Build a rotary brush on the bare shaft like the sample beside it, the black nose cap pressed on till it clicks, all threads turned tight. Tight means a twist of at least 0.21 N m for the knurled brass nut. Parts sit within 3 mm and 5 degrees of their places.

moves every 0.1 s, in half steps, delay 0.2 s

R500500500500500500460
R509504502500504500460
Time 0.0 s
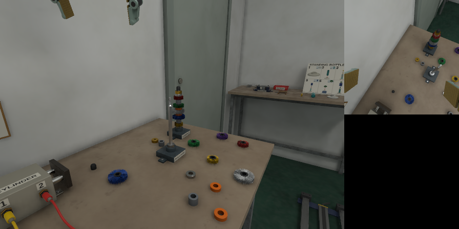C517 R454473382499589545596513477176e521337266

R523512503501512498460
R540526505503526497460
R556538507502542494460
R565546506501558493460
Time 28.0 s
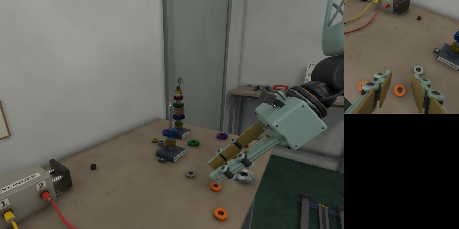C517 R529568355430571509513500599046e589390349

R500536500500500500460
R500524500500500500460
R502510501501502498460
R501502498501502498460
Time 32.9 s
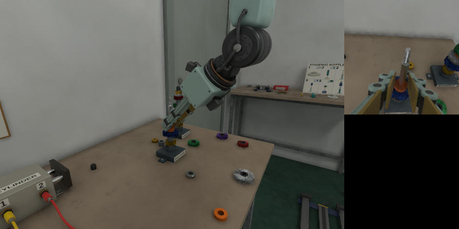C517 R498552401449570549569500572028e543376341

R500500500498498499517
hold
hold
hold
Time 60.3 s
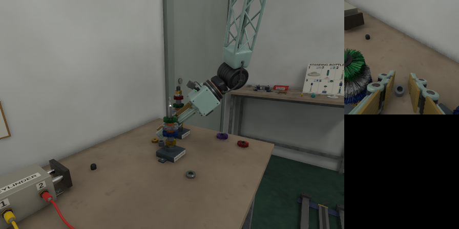C517 R489568422423564500500500600032e555409367

R499534502
R500536500
R500526500
R500512500
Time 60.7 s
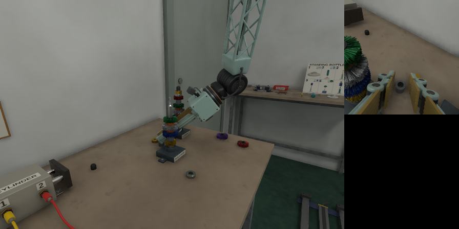C517 R489574422423563500500500600032e555413369

hold
hold
hold
R500502500500500500468
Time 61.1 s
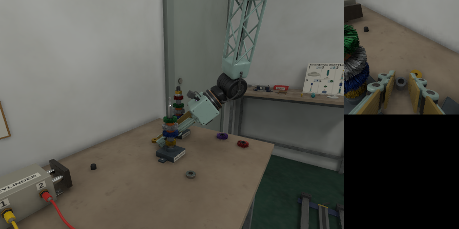C517 R489577422423563500500500600032e555416371

hold
R500500500
hold
hold
hold
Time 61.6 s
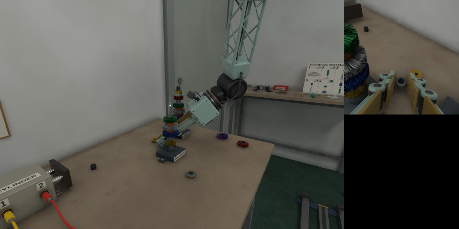C517 R489577422423563500500500600028e555417371

hold
hold
R503488500
R506470502
R522448508500504500500
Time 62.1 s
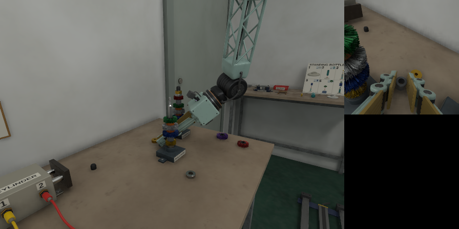C517 R489577422423563500500500600024e555416371

R537432515500510500500
R550422518500520500500
R556420517500526500500
R554420513500530500500
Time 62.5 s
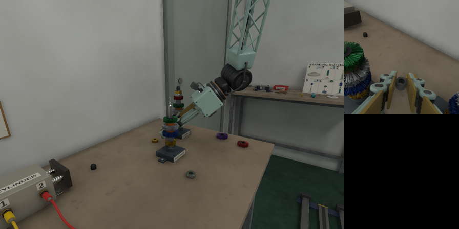C517 R494566423423563504504500600024e558408366

R549422507500532500500
R532422493500532500500
R513420477500534500500
R492424465498534499500
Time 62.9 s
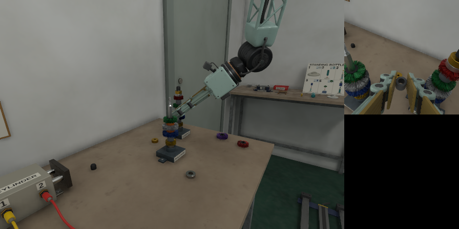C517 R506549426426563521527500596024e564390354

R479428457498532499500
R471426450498530499500
R470426445498530499500
R472444436499524502500
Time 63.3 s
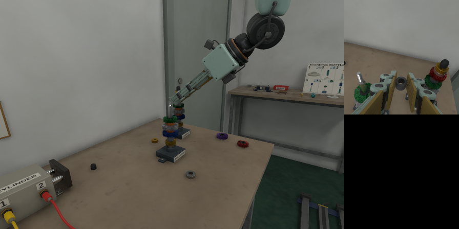C517 R506532419434563540552499586024e559371336

R475466433499518502500
R482488446499510502500
R488500464
R494504485
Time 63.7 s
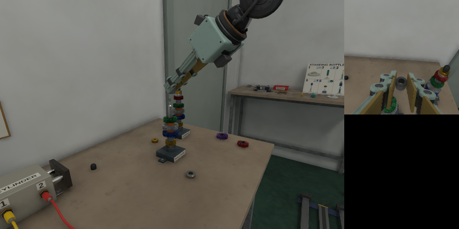C517 R501520407443563552567499574024e550356317

R497502497499498502500
hold
hold
R500508500
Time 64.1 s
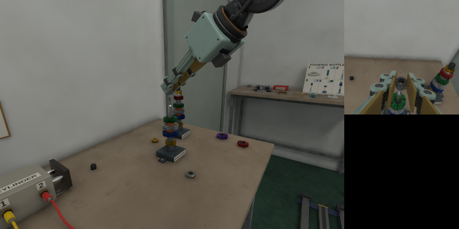C517 R498519400444563553569500572024e549355315

R500520500
R499528502
R500530500
R500530500
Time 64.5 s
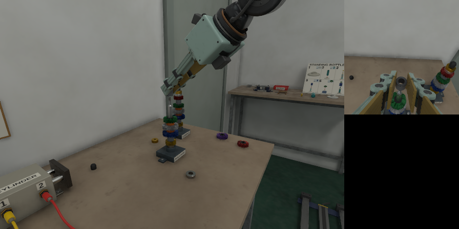C517 R499520401444563553569500572024e548356317

R500530500
R500532500
R501536498
R498544499
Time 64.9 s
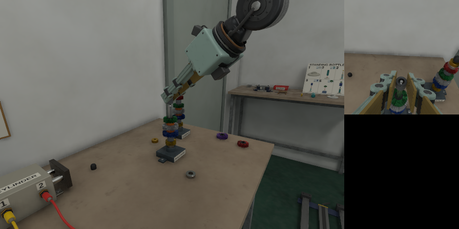C517 R498528401444563553569500572024e548361323

R499550502
R500536500
R500520500
R498508499
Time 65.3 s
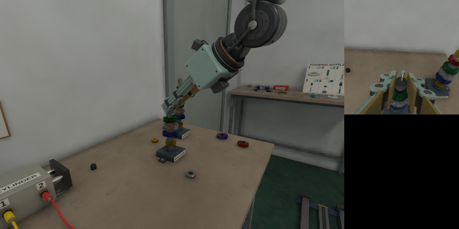C517 R498537401444563553569500572024e548368332

hold
R500500500
hold
R500500500500500500517
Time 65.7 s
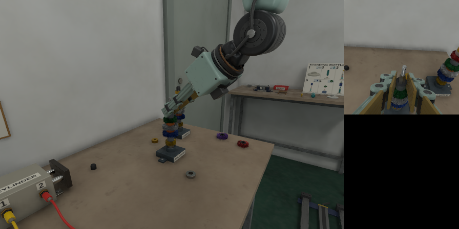C517 R498540401444563554569500572023e547370335

hold
hold
hold
hold
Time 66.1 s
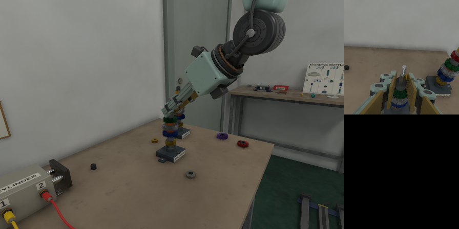C517 R498540401444563553569500572028e547370334

hold
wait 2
R511498493500500500519
R525496485
R551500482500502500500
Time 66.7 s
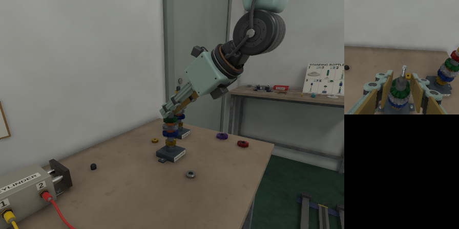C517 R499540400444563553569500572041e547370334

R574510486500504500500
R588520497500504500500
R594530512498506499500
R592538524498506499500
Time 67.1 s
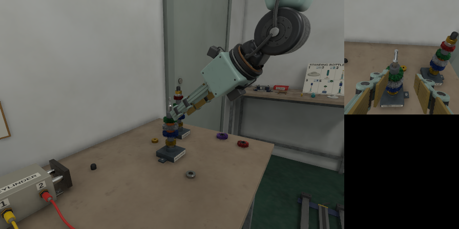C517 R509540397445563555570500571060e555369334

R588540528498508499500
R587540530498510499500
R586540531498510496500
R588540531498510496500
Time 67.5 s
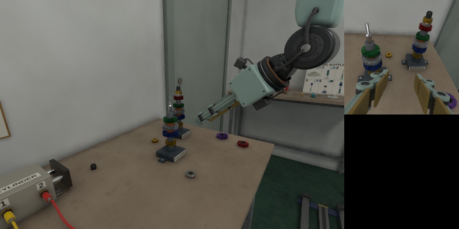C517 R532549402448564557574501567060e572376340

R588540531500510497500
R587542530500510497500
R584540530500508497500
R581538528498506496500
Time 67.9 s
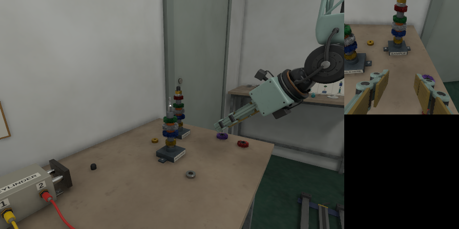C517 R551558409452564559578500563060e586385345

R578534525500506497500
R554526519
R534516512500504497500
R513506506
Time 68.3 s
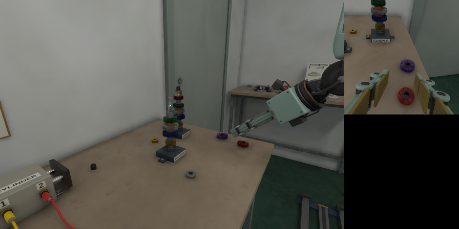C517 R568566415454565560580500560060e600393348

hold
R500500500
hold
R498504499500502500500
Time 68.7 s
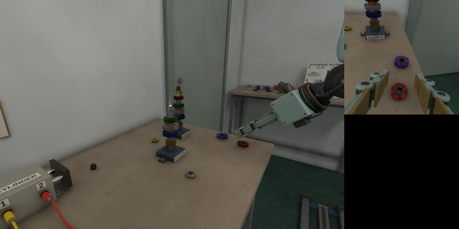C517 R571567416455565561580500560060e603395349

R498518499500506500500
R500534500500510500500
R499540502500508500500
R498536499500504500460
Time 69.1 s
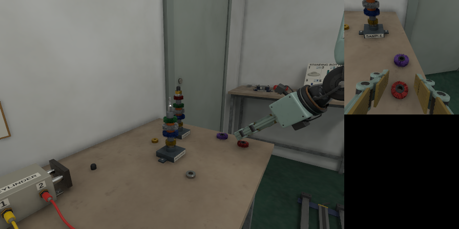C517 R571570416457566562582500557060e602396350

R501524498500500500460
R501510498500500500460
hold
R499502502500500500460
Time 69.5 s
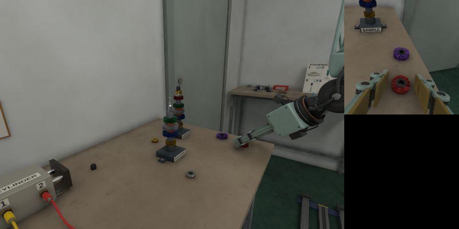C517 R571577416458565563583500555056e603403354

R500500500500500500490
R500500500500500500490
R500500500500500500490
hold
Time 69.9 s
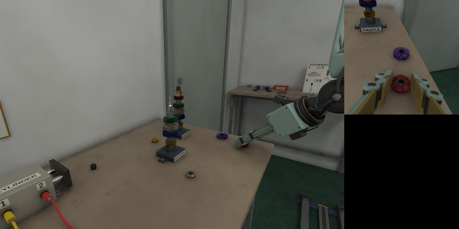C517 R571577416458565563583500555042e603404355

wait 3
R496486499
R488470498
R472448493
R454432490
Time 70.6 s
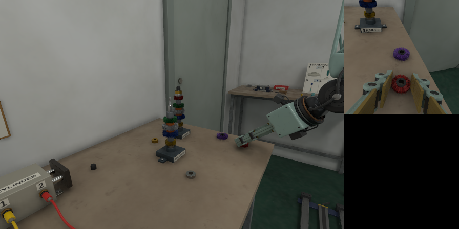C517 R571576416458565563583500555042e603403354

R438424488
R429426486
R423430483500498500500
R422432485
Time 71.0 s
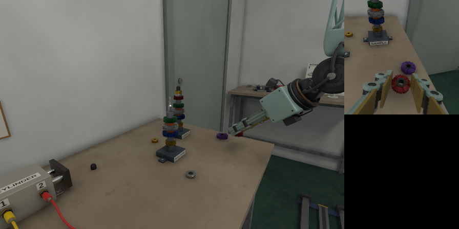C517 R561562414459566563584500555042e592389347

R420434484
R420436484
R419436485
R419434485
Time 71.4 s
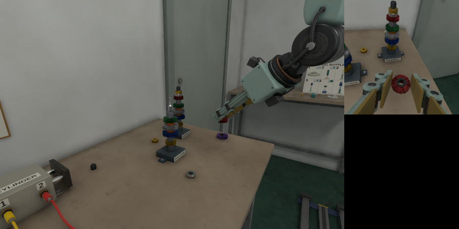C517 R546548411459566563584499555042e575374337

R420434484
R420434484
R419438482
R417442481
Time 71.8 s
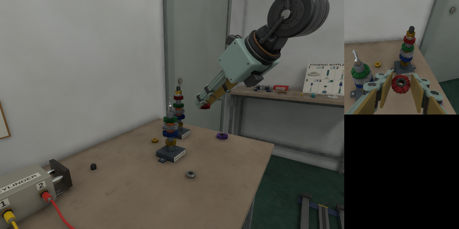C517 R529534407459566563584499555042e559361324

R414458481
R416476483
R435492488
R459500493500496503500
